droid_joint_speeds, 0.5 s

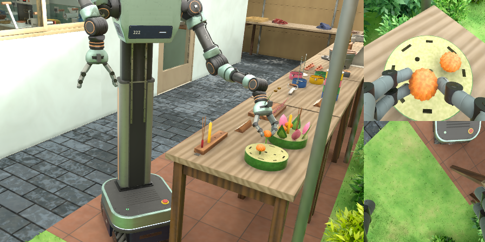R joints -32 147 125 -60 33 126, 401 -326 323, 0 0 -100, 0 100 0, 126, tips 0 -75 146, 12 74 147, -12 74 147. L joints 20 22 69 34 -52 69, 658 385 122, 63 -10 -77, -16 -99 0, 30, tips 0 24 146, 12 -23 146, -12 -24 146. Torso joints 832. Base. Camera 1878 -623 763, -84 40 -37, 40 91 6

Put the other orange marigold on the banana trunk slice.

[0.00, 0.00, 0.00, 0.00, 0.00, 0.00, 0.00, 0.000, 0.000, 0.000, 0.000, 0.000, 0.000, 0.000, 0.000, 0.000, 0.03, -0.01, -0.11, 0.05, 0.04, -0.08, 0.88, 0.000, 0.000, 0.000, 0.000, 0.000, 0.000, 0.000, 0.000, 0.000, 0.000, 0.000, 0.000, 0.000]
